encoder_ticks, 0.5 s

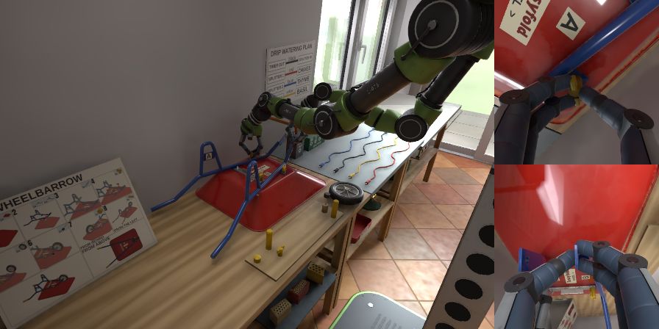R joints -6 12 94 14 -64 -167, 606 -88 174, 0 37 -93, -100 0 0, 0, tips 0 -7 144, 12 7 145, -12 6 145. L joints -18 37 52 -30 -60 -120, 721 51 133, 5 -8 -100, 86 51 0, 3, tips 0 11 144, 12 -13 146, -12 -7 146. Torso joints 717. Base. Camera -59 967 730, 58 -66 -48, -75 -66 1
1978,2188,3120,2209,1323,145,0,0,-7,144,12,7,145,-12,6,145,1840,2469,2635,1703,1364,679,3,0,11,144,12,-13,146,-12,-7,146,717,0,0,2048

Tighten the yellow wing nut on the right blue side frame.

1977,2187,3111,2208,1331,142,0,0,18,129,12,-18,131,-12,-19,131,1865,2453,2666,1888,1457,311,0,0,-18,126,12,12,133,-12,16,133,717,0,0,2048
